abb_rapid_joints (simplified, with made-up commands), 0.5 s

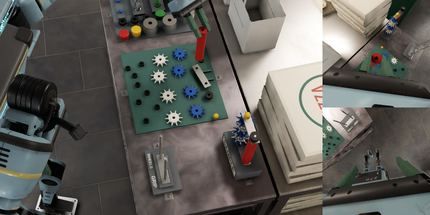R joints 141 33 -71 104 128 -115 84, 336 -145 404, 0 0 -100, 0 -100 0, 110. L joints 119 69 -86 89 -73 61 -18, 591 385 249, 55 -42 -72, -61 -80 0, 26. Torso joints 466. Base. Camera 658 -548 1334, -10 51 -86, 98 21 0
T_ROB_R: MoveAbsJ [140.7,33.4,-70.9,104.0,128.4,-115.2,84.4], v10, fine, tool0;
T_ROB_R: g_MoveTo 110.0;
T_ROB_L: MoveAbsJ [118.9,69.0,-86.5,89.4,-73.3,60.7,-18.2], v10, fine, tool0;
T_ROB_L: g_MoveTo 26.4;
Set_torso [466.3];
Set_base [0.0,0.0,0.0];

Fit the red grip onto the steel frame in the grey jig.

T_ROB_R: MoveAbsJ [140.7,33.4,-70.9,104.0,128.4,-115.1,84.4], v10, fine, tool0;
T_ROB_L: MoveAbsJ [121.9,57.0,-87.2,93.2,-78.9,58.8,-3.9], v300, fine, tool0;
T_ROB_L: g_MoveTo 0.1;
